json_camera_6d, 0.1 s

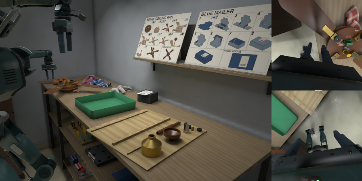R -305 -181 854, -1 96 27, 8 27 -96, 110. L -747 -111 1698, 0 96 27, 97 -6 23, 32. Base. Camera 477, 1 -96 -26
{"right": {"position": [-0.305, -0.181, 0.854], "rotation": [0.997, -0.015, 0.079, 0.080, 0.265, -0.961], "gripper": 0.110}, "left": {"position": [-0.747, -0.111, 1.698], "rotation": [-0.236, -0.262, 0.936, 0.972, -0.061, 0.228], "gripper": 0.032}, "base": [0.000, 0.000, 0.000]}

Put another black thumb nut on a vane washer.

{"right": {"position": [-0.305, -0.181, 0.853], "rotation": [0.997, -0.015, 0.079, 0.080, 0.265, -0.961], "gripper": 0.110}, "left": {"position": [-0.746, -0.111, 1.698], "rotation": [-0.236, -0.261, 0.936, 0.972, -0.060, 0.229], "gripper": 0.032}, "base": [0.001, -0.001, -0.003]}
